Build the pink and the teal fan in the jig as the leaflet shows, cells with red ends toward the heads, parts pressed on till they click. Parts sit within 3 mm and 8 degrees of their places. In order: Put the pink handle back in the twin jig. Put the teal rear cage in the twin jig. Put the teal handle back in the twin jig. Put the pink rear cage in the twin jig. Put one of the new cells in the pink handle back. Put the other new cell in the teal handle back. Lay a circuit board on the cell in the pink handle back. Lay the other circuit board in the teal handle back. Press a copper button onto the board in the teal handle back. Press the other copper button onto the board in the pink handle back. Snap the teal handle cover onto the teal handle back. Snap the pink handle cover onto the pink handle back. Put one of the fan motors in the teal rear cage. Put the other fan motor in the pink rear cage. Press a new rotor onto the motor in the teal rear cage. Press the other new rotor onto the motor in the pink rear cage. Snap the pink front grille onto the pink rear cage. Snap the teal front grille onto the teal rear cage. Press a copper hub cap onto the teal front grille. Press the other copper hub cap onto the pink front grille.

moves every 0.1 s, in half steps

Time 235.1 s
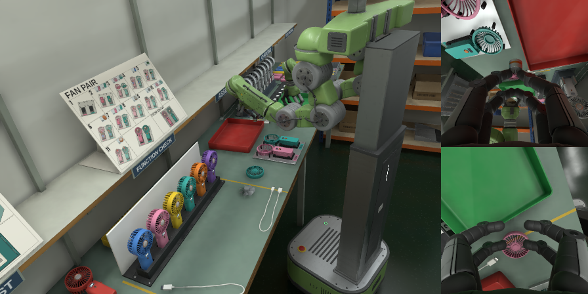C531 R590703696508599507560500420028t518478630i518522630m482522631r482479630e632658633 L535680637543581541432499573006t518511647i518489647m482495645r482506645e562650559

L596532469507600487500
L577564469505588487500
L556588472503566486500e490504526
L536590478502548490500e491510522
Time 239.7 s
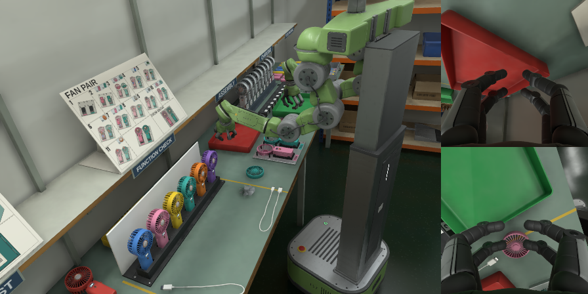C531 R590703696508599507560500420028t518478630i518522630m482522631r482479630e632658633 L485701624487582556403501475025t519520647i518479647m482480647r482520647e561660552

L372508458522412513500
L375510448521412517500
L381510437519410523500
L390510427516406526500
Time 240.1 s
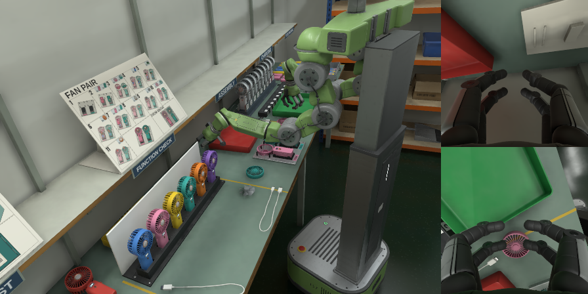C531 R590703696508599507560500420028t518478630i518522630m482522631r482479630e632658633 L458703613446571546435501424025t519520647i518479647m482480647r482520647e562664551

L405512416512402527500
L416508411506398526500
L432504404502394519500
L442500398499390514500
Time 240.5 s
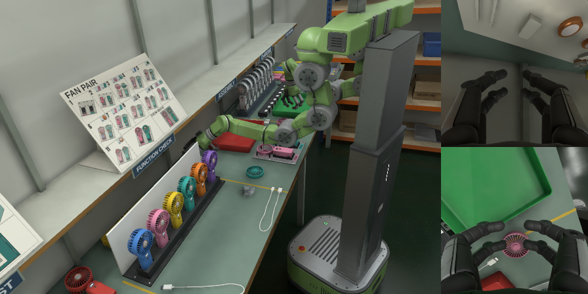C531 R590703696508599507560500420028t518478630i518522630m482522631r482479630e632658633 L440705594419559500500500400025t519520647i518479647m482480647r482520647e558666555

L453498393499390506500
L460496392500392500500
L465494393503398495500
L472496401509410488500
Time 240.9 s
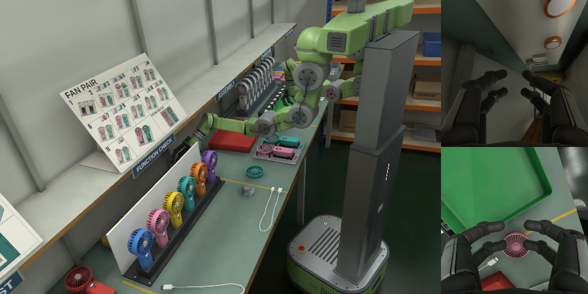C531 R590704696508599507560500420028t518478630i518522630m482522631r482479630e632658633 L431705570439558446567501426025t519520647i518479647m482480647r482520647e536658567

L476498408516424485500
L481500430522448485500
L486502456522474487500
L495500478516490492500
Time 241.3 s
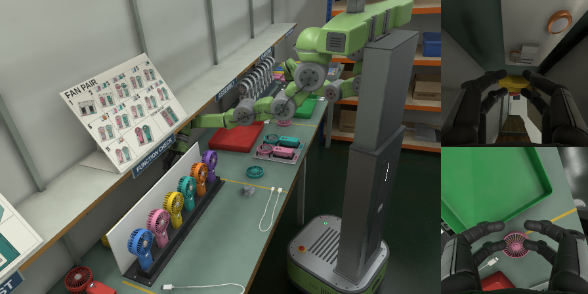C531 R590703696509599507560500420028t518478630i518522630m482522631r482479630e632658633 L427706555469571436590501457025t519520647i518479647m482480647r482520647e517643568

L501498494507498496500
hold
hold
hold
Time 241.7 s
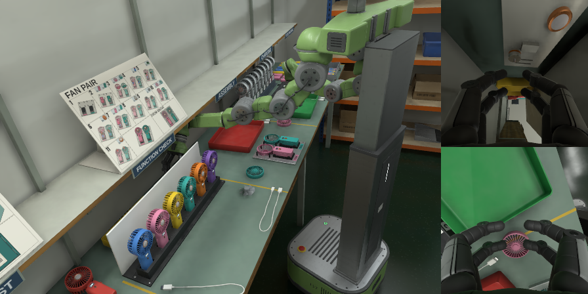C531 R590703696509599507560500420028t518478630i518522630m482522631r482479630e632658633 L427707555471573438591500458025t519520647i518479647m482480647r482520647e515642567

hold
L502510499
L504520501
L504526501
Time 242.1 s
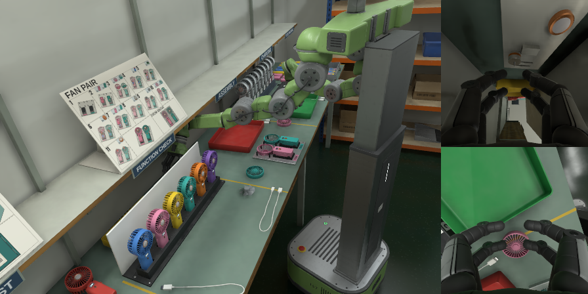C531 R590703696509599507560500420028t518478630i518522630m482522631r482479630e632658633 L427709555471573438591500458025t519520647i518479647m482480647r482520647e515642567

L501524502
L502516500
hold
hold
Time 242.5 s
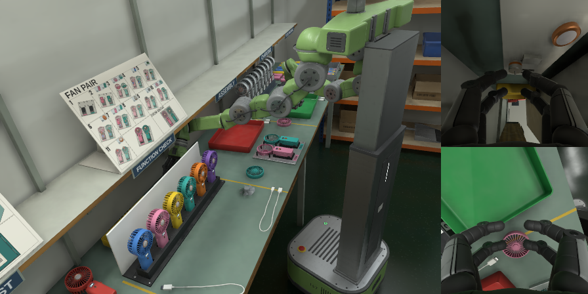C531 R590704696509599507560500420028t518478630i518522630m482522631r482479630e632658633 L427713555471573438591500458025t519520647i518479647m482480647r482520647e513642568

Lt500497500i500503500m500503500r500497500
Lt500495500i500505500m500505500r500495500
Lt500495500i500505500m500505500r500495500
Lt500495500i500505500m500505500r500495500
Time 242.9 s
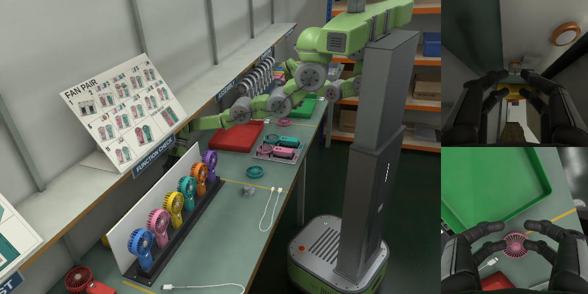C531 R590703696509599507560500420028t518478630i518522630m482522631r482479630e632658633 L427713555471573438591500458017t519516647i518483647m482484647r482516647e514642568

Lt500495500i500505500m500505500r500495500
Lt500500499i500502500m500505500r500495500
L504498499i500500499m500505500r500495500
Lt500501500i500499500m500505500r500495500
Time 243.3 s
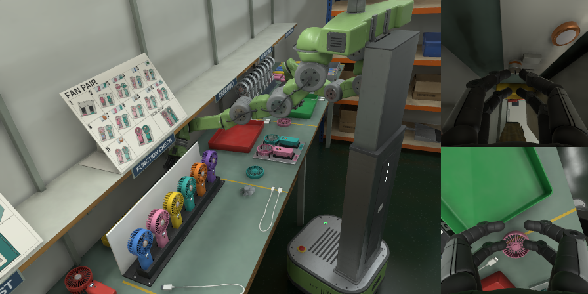C531 R590703696509599507560500420028t518478630i518522630m482522631r482479630e632658633 L427712555471573438591500458013t519515646i518486647m482489647r482511647e514642568

Lm500505500r500495500
Lt500501500m500505500r500495500
Lt500496499i500507498m500506498r500494498
Lt500493498i500511497m500509496r500491496
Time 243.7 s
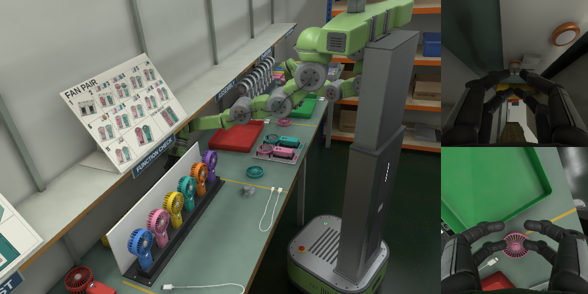C531 R590703696509599507560500420028t518478630i518522630m482522631r482479630e632658633 L427712555471573438591500458014t519515646i518485647m482493647r482507647e514642568

hold
Li500508497
Lt500496498m500509496r500491496
Lt500494498i500510496m500511495r500490495
Lt500493497i500512495m500512494r500488494
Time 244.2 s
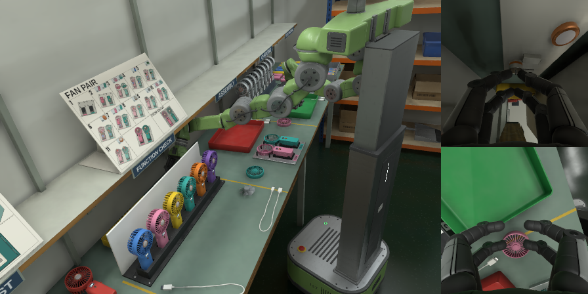C531 R590703696509599507560500420028t518478630i518522630m482522631r482479630e632658633 L427712555471573438591500458007t518512646i518489646m482494647r482506646e514642568

L502496499t500491496i500515493m500515492r500485492
L502486499t500490495i500516492m500517491r500484491
L507472506495502503500t500491496i500514494m500515493r500486493
L525464526481510510500t500495498i500509496m500509496r500491496
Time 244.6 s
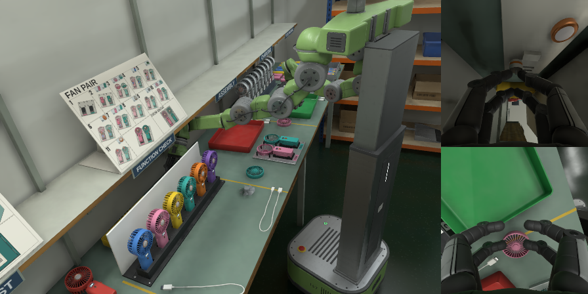C531 R590703696509599507560500420028t518478630i518522630m482522631r482479630e632658633 L427710556470572438590500457007t518512646i518489646m482495646r482505646e515642568

L547468554465518518500i500508496m500508496r500492496
L576472579455528526500
L595474596458538529500t500494497i500510496m500510495r500490495
L608476593475546519500t500492497i500511495m500512494r500488494
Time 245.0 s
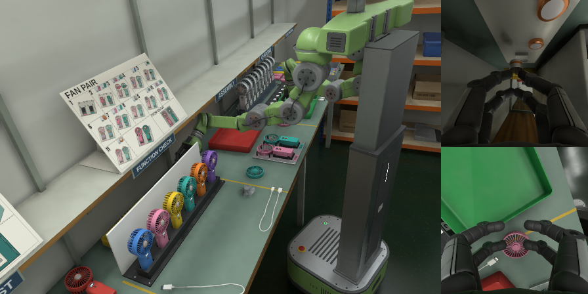C531 R590704696509599507560500420028t518478630i518522630m482522631r482479630e632658633 L439704570448549430581500441007t518512646i518489646m482494646r482506646e535656572

L608474581493548504500t500490496i500514494m500515493r500485493
L613470572509546488500t500489495i500516493m500516492r500484492
L617468573521542472500i500517492m500517491r500483491
L610468573524526469500
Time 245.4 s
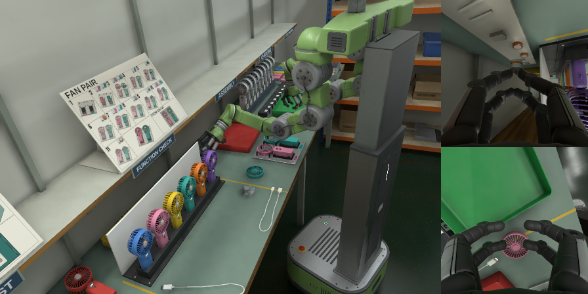C531 R590703696509599507560500420028t518478630i518522630m482522631r482479630e632658633 L462698587432555452558500418007t518512646i518489646m482495646r482505646e559663563

L599472570521504470500
L575478557516494475500
L551484537511494480500
L527492515507498489500
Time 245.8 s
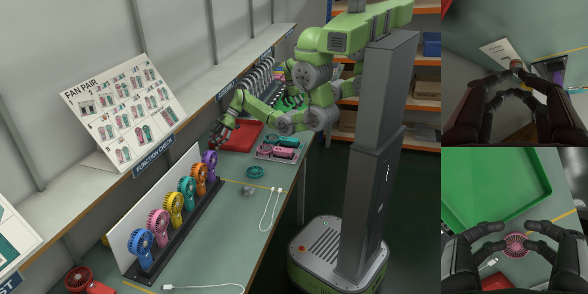C531 R590704696509599507560500420028t518478630i518522630m482522631r482479630e632658634 L478694598442571460556500417007t518512646i518489646m482495646r482505646e562659563

hold
L503496497t500492496i500512495m500512494r500488494
Lt500496498i500507497m500507497r500493497
hold
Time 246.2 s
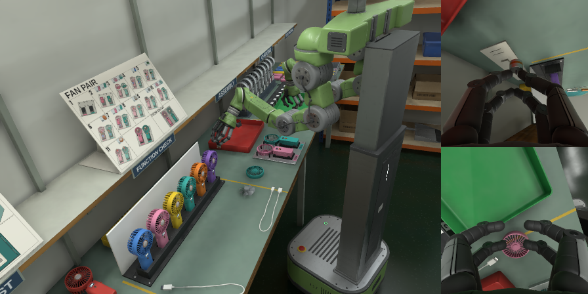C531 R590703696508599507560500420028t518478630i518522630m482522631r482479630e632658633 L479694599443573461556500417007t518512646i518489646m482494646r482506646e563659563

B499496503
B496486510
B493474520
L510494502500500500500 B490462528
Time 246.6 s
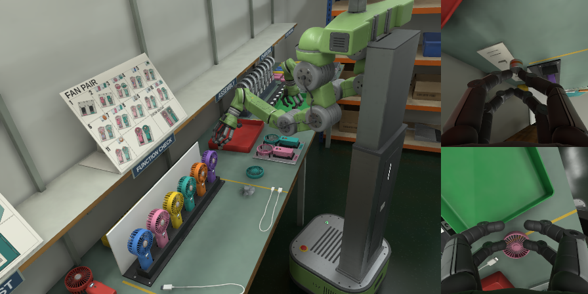C531 R589703697509599507562500421028t518478630i518522630m482522631r482479630e635658636 L480694597444573460558500418008t518513646i518489646m482494646r482506646e567659564

B488452535
B487443540
B486438545
B485436547
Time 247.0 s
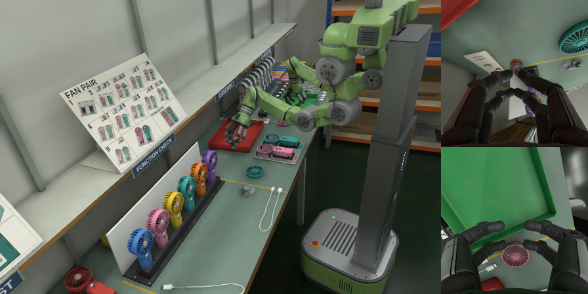C531 R596703705507599508571500429028t518478630i518522630m482522631r482479630e646658649 L499693593449573454567500426008t518513646i518489646m482494646r482506646e586659570

L498502500 B485436548
B485437546
B486442543
B487448538
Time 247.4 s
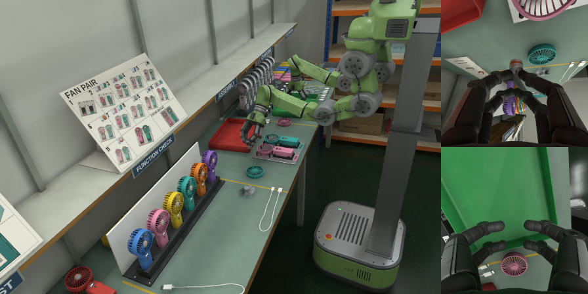C531 R599704714506599509579500439028t518478630i518522630m482522631r482479630e657658665 L519694591456573448576500435008t518513646i518489646m482494646r482506646e608659579

B490457532
B492467524
B495479515
hold
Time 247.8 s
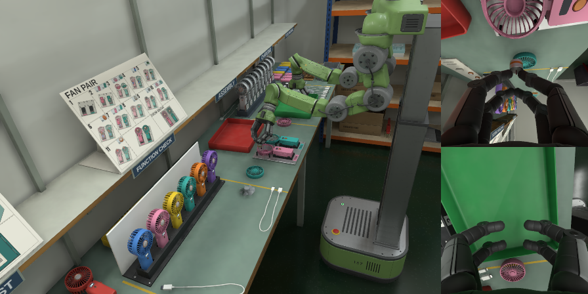C531 R601704720506599509584500445028t518478630i518522630m482522631r482479630e662658674 L530694591460573444581500441008t518513646i518489646m482494646r482506646e620659585

hold
hold
R506498510500504500500 L508506508500488500500 B500499501
R515500530498508501500 L522512528500472500500
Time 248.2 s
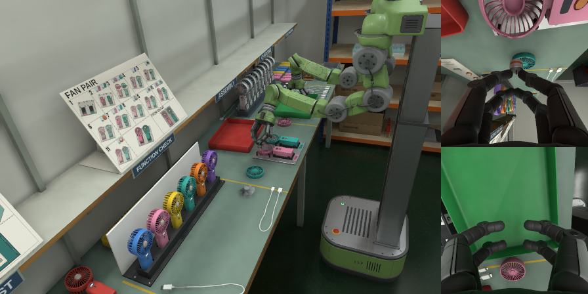C531 R600703719506599509584500445028t518478630i518522630m482522631r482479630e662658675 L529694590460573444581500442008t518513646i518489646m482494646r482506646e619658586

R528502558495514503500 L535522551500450500500
R537504580495520505500 L541528563500436500500t500494498i500508497m500510496r500491496
R542504600494526507500 L532530549500448500500t500493497i500510496m500511495r500489495
R548504610494528507500 L519526525502468500500t500491497i500512495m500513494r500487494
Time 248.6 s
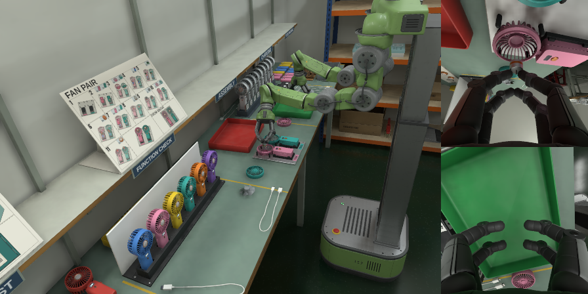C531 R607704735504600505575500434028t518478630i518522630m482522631r482479630e661658682 L537700601484573433597500477007t518513646i518489646m482494646r482506646e609652596

R553502615494530507500 L511518507t500490496i500514494m500515493r500485493
R553500615494530507500 Lt500494498i500508497m500509496r500491496
R553502617494532507500 Lt500496498i500507497m500507497r500493497
R552504619496532509500
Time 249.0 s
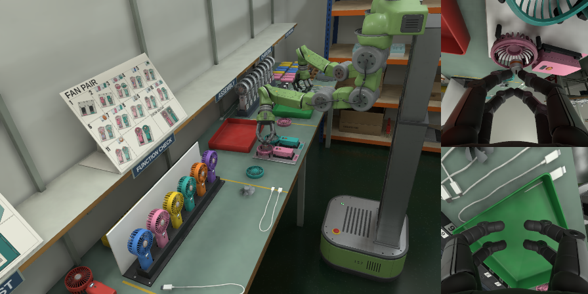C531 R617705759499600499559499419028t518478630i518522630m482522631r482479630e661655697 L539702602488573433598500483007t518512646i518489646m482494646r482506646e608651598

R552504619498532510500
R551506615498530508500
R544510601498526508500 L500500498500498500500
R536518582500522508500
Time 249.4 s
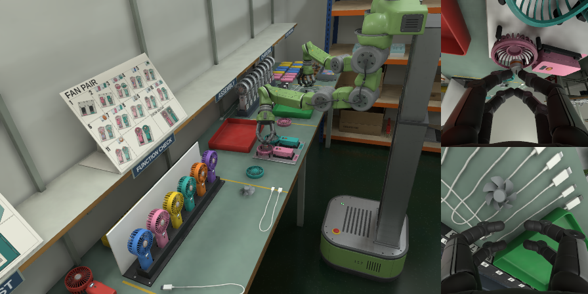C531 R627707782493600496541499409028t518478630i518522630m482522631r482479630e662650714 L538702602488573433599500483007t518513646i518489646m482494646r482506646e608651598

R525524553501516504500
R513524526501508502500
R503514507 L501498496
hold
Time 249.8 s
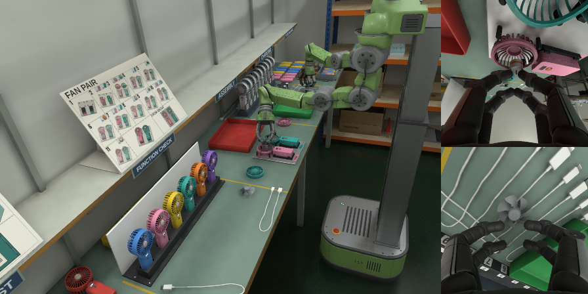C531 R631712791490599496534500406028t518478630i518522630m482522631r482479630e663648720 L538702602488573433599500483007t518513646i518489646m482494646r482506646e608651598

hold
R501498496
hold
hold
R501498496
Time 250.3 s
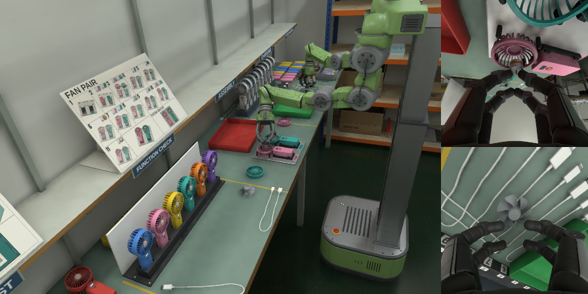C531 R631712790490599497534500406028t518478630i518522630m482522631r482479630e663648720 L538702602488573433599500483007t518513646i518489646m482494646r482506646e608651598

R501496494
hold
hold
hold
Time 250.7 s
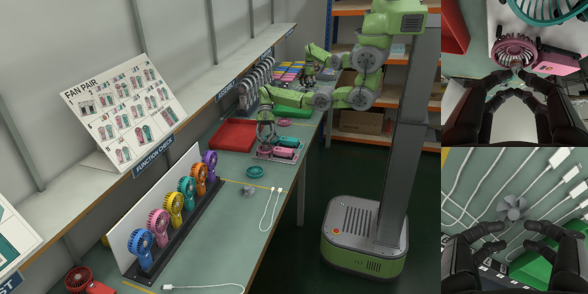C531 R631712790490599497535500406028t518478630i518522630m482522631r482479630e663649719 L538702602488573433599500483007t518513646i518489646m482494646r482506646e608651598

L499514498502500499500
L495530497507500497500
L495536495507500497500
L497532495505502497500
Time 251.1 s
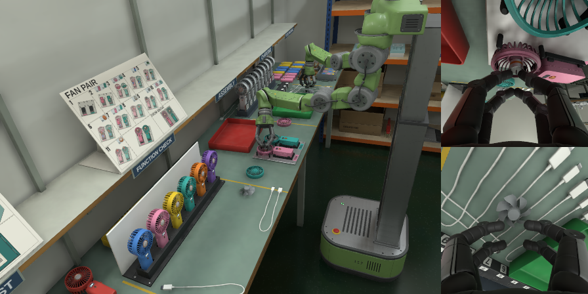C531 R631712790490599497535500406028t518478630i518522630m482522631r482479630e663649719 L538708602490576435599499483007t518513646i518489646m482494646r482506646e607652598

L501528496
L503528495502500500500
L505530489t500494498i500508497m500510496r500491496
L507532489t500493498i500510497m500511495r500489495
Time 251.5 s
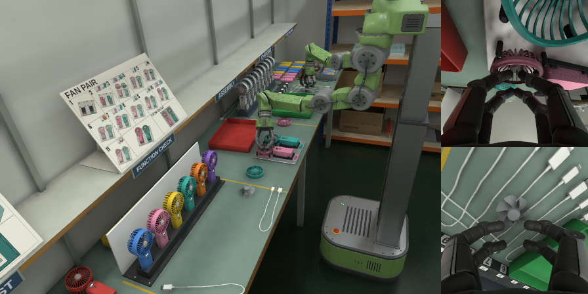C531 R631712790490599497534500406028t518478630i518522630m482522631r482479630e663648719 L537711602489576436599500483007t518513646i518490645m482494646r482506646e606653597

L507532489t501491497i500511496m500513494r500487494
L507532489t501491496i500513494m500515492r500485492
Lt501490496i500515493m500516491r500484492
Lt501489495i500516493m500517491r500483491
